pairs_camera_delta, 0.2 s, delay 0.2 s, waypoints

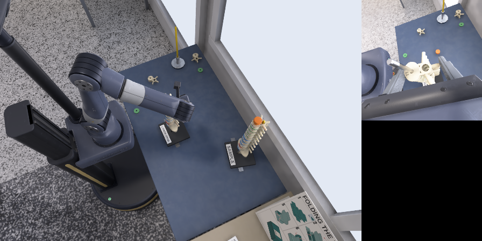R -45 -89 1068, -24 -24 94, 92 -36 14, 74. Base. Camera 1287, -3 -42 -91

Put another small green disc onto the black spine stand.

position x=+13 y=+1 z=-26 rotation rx=+0.1 ry=+0.5 rz=-0.1 grip=+17 | base forward=+0 left=+0 turn_left=+0.0
